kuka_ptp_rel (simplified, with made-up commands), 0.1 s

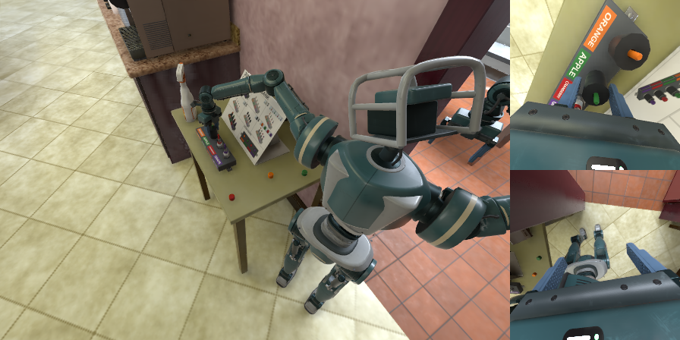R joints 133 43 -85 118 -45 103 -98, 279 -139 360, -1 0 -100, 0 -100 0, 110. L joints 110 60 92 73 74 75 142, 5 740 87, 0 0 -100, 100 5 0, 50. Torso joints 494. Base. Camera -536 -18 907, 47 41 -78, 66 -75 1

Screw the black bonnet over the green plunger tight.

L: PTP_REL {A1 0.42, A2 -0.12, A3 -0.06, A4 0.18, A5 -0.25, A6 -0.27, A7 -4.40}
L: GRIP(38.7)
